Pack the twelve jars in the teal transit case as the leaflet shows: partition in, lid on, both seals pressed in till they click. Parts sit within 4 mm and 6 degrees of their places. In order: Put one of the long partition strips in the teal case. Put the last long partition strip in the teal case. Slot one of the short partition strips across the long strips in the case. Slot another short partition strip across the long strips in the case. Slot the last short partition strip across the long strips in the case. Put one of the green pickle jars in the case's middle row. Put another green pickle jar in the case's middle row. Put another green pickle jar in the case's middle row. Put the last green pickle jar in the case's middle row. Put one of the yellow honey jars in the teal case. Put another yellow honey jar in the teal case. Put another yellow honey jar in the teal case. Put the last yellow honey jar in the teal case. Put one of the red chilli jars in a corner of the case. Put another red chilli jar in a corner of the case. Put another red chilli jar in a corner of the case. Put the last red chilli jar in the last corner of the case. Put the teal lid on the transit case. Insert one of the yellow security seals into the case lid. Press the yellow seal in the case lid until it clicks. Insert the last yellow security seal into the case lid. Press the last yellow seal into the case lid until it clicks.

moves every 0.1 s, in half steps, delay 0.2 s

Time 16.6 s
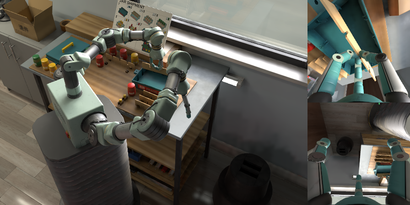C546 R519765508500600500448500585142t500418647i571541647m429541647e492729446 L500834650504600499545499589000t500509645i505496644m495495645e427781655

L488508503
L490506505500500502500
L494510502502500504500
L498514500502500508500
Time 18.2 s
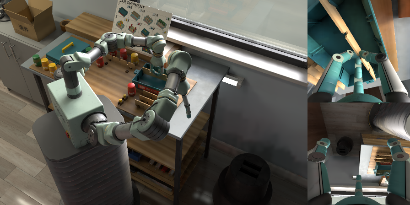C546 R519765508500600500448500585142t500418647i571541647m429541647e492729446 L500847650499600502545499589000t500509645i505495644m495495645e429787653

L496506500
L498500500
hold
hold
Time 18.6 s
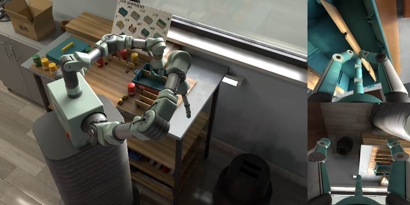C546 R519765507500600500448500585142t500418647i571541647m429541647e492729446 L500849650500600502545499589000t500509645i505495644m495495645e429789653

Lt500480487i477514481m524516479
L498498500t500493496i492505495m509506494
Lt500501500i501500500m499500500
Lt500502500i501499500m498499500
Lt500502500i502499500m498499500
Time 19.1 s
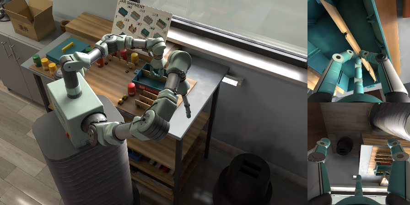C546 R519765508500600500448500585142t500418647i571541647m429541647e492729446 L500849650500600502545499589001t500510646i506495644m495495645e429789653

L498496500t500503500i503498500m497498500
L498484500t500509500i508496501m489495500
L496468500i509496502m488495501
L490446503t500505501m492497501
